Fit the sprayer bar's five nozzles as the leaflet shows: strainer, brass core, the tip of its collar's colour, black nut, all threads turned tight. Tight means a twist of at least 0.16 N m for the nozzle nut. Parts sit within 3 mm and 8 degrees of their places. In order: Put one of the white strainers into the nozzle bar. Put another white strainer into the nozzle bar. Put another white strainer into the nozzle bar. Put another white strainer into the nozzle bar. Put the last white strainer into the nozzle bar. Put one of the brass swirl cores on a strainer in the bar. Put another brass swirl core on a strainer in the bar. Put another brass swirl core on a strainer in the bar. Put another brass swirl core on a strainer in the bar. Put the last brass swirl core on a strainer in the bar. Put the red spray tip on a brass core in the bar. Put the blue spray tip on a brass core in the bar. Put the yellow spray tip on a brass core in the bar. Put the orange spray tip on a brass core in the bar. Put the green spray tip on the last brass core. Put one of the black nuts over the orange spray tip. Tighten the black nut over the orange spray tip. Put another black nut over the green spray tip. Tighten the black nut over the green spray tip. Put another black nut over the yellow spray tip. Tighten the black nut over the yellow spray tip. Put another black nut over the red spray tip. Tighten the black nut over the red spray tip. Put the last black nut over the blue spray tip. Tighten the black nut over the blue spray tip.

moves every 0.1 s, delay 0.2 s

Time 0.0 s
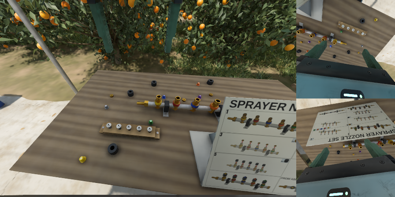C546 R603530285500600501400500500110e622490212 L494525305500600500400500499110e425495279

hold
R500498500 L500497500e500503504
R500491499e506499502 L500491499e502506509
R500483499501500500500e509495503 L500483499501500500500e504503512
R501477499e508488503 L500477499e505498510
R500472499e504482502 L500471499e507493507
R500473499e502481502 L500473499500500500500e507490504
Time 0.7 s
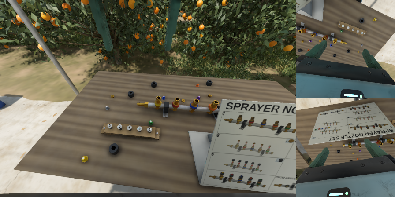C546 R603529286500600502400500500110e624493213 L493524305500600501400500499110e426501283

R500477500e502481501 L500477499e505486501
R500480500e502480499 L500479500e502482498
R500479499501500500500e501478499 L501478500501500500500e501479496
R500478499e501478498 L500478500e501478495
R500479500e501478499 L500480499e501479495
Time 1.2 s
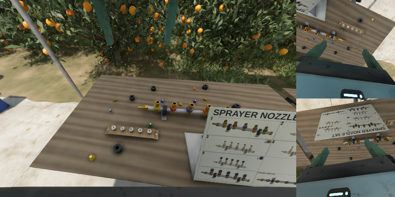C546 R603528290500600502400500500110e626494218 L493523309500600501400500499110e429505288

R500481501e500477501 L500481500e501480495
R500483501499500500500e500477501 L500484502499500500500e502481495
R500489502e501479502 L500490503e500484495
R500497503499500500500e502488504 L500499503499500500500e500492498
R500502502499500500500 L500502502499500500500
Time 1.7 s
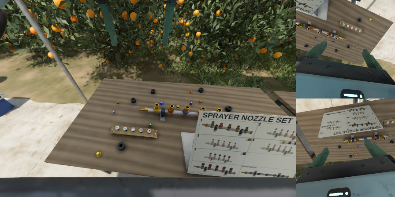C546 R603531298500600502400500500110e626497225 L493526317500600501400500499110e430509293

hold
R500498500
hold
L500499499
B500498500
